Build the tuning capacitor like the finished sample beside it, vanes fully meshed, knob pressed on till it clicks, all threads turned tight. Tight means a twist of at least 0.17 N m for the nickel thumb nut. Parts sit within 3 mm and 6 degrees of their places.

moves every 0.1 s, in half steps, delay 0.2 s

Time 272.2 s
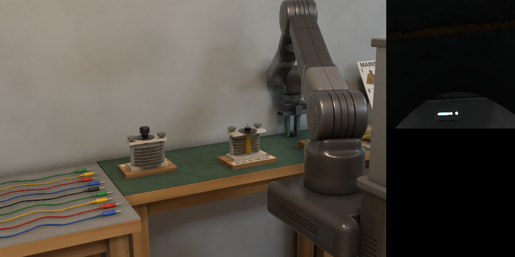C514 R587623695500600500592500540029e574509621

hold
hold
R499472497
R499444497
R497418495
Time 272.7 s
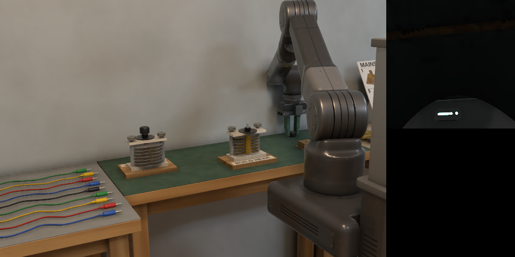C514 R587621695500600500592500540029e574508620

R496406492
R489400484
R482402473
R470414456
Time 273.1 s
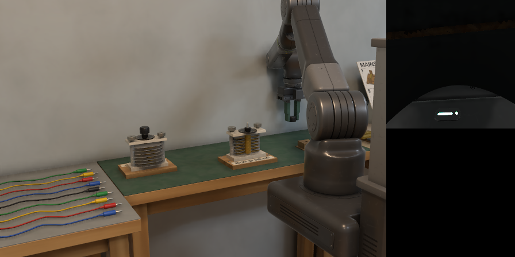C514 R586603693500600500592500540029e574498613

R460428442
R450448429
R444466420
R442482415
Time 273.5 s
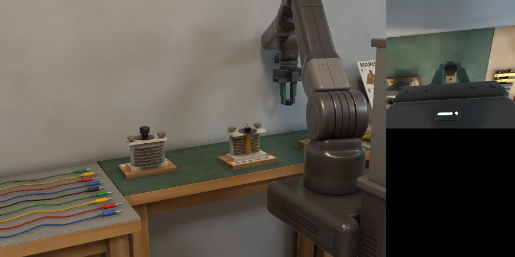C514 R578587682500600500592500540029e571485600

R442492415
R442496415
R442498415
R442498415
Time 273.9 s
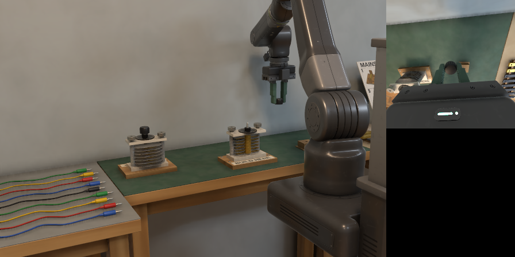C514 R564585662500600500592500540029e566475587

R442498413
R442498413
R442500415
R442500415
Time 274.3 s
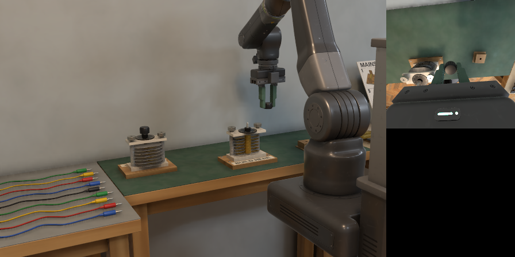C514 R552585644500600500592500540029e562469574

R442498415
R445498418
R453500427
R466510449
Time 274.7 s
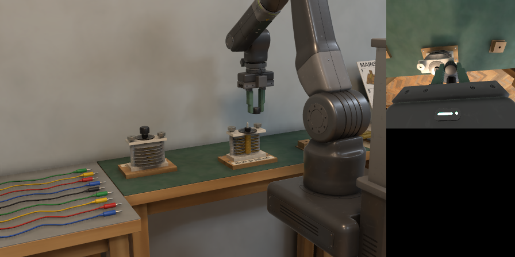C514 R541585629500600500592500540029e559465562

R478518470
R490516486
R497506495
hold
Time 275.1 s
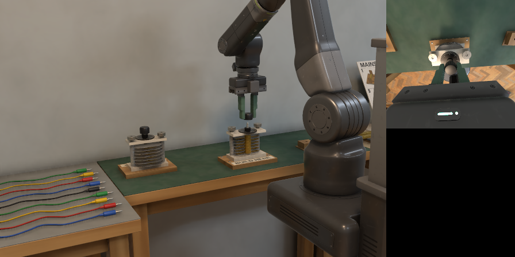C514 R536588621500600500592500540029e558464559

hold
hold
R503504499
R502512501
R500516500
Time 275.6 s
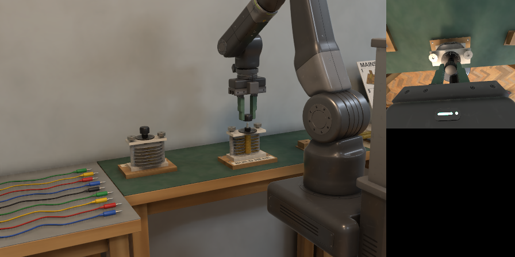C514 R536589621500600500592500540029e557464560

R500516500
R501514498
R501512498
R501506498
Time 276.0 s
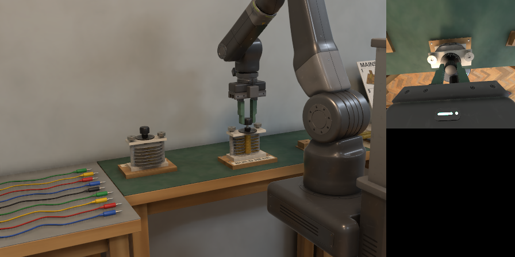C514 R536592621500600500592500540029e556465562

hold
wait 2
R500510500
R500516500
R501522498
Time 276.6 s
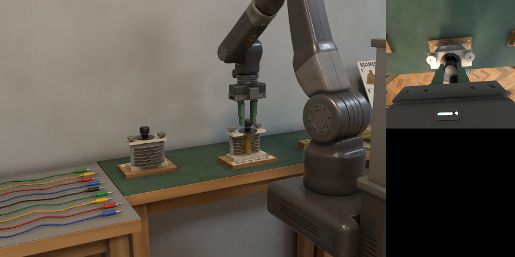C514 R536593621500600500592500540029e556466563

R501528498
R500528500
hold
hold
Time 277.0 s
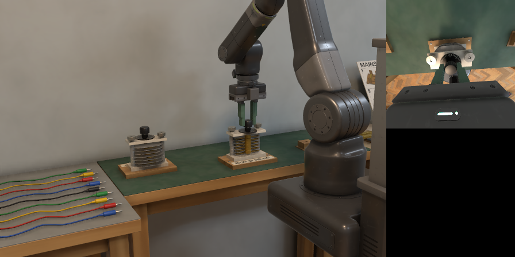C514 R536593621500600501592500540030e555466563

hold
R501512498
R501500498
R501494498
R501490498
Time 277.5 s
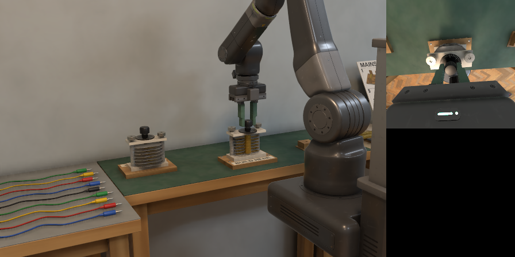C514 R536593622500600501592500540029e555466563

R501488498
hold
hold
R501500498
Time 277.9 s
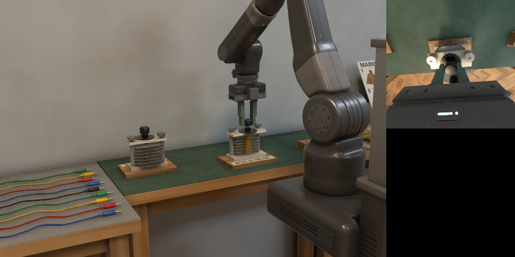C514 R536593622500600500592500540029e556465562

R501504498
hold
hold
hold
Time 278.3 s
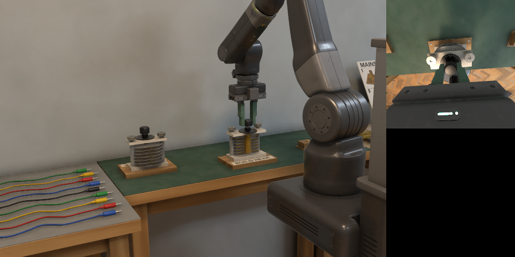C514 R536593622500600500592500540029e555466563

R501498498500500500513
hold
hold
hold
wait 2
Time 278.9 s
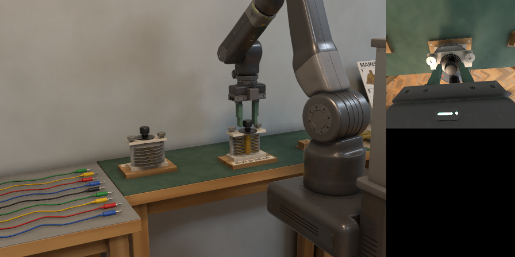C514 R536593622500600500592500540042e555466563

R501484496
R503458492
R510436476500500500540
R523430451500500500540
R528436435500500500540
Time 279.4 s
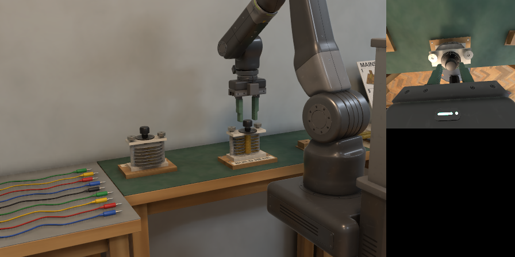C514 R537584618500600500592500540042e559463556

R527450439500500500540
R518468460498500499540
R508486482498500499537
hold
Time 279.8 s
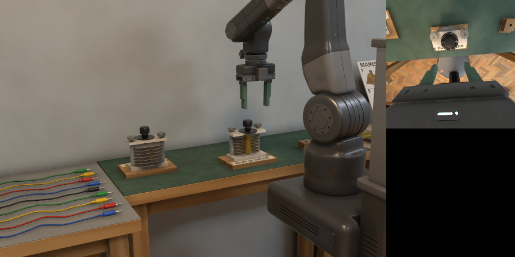C514 R541575608500600500592500540082e569459541

hold
hold
hold
hold
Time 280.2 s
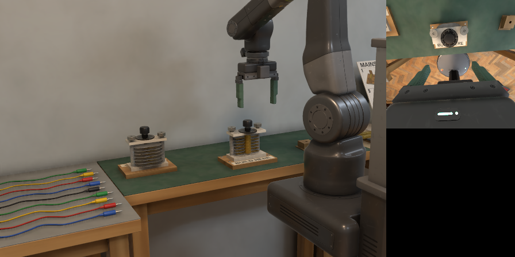C514 R542574608500600500592500540104e570459540

hold
hold
R502502501
hold
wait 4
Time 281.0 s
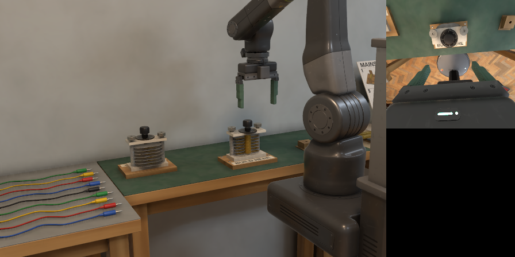C514 R542575608500600500592500540104e570459541

hold
hold
hold
hold
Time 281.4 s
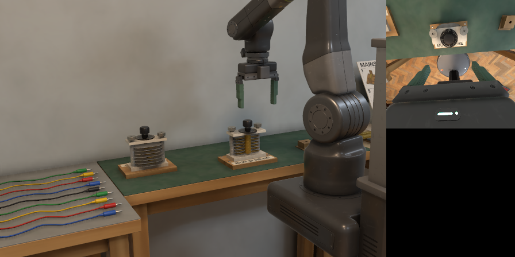C514 R542575608500600500592500540104e570459541

hold
hold
hold
hold
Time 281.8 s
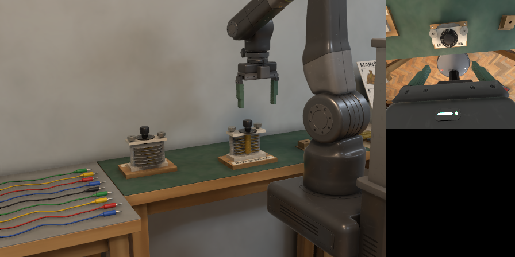C514 R542575608500600500592500540104e570459541

done
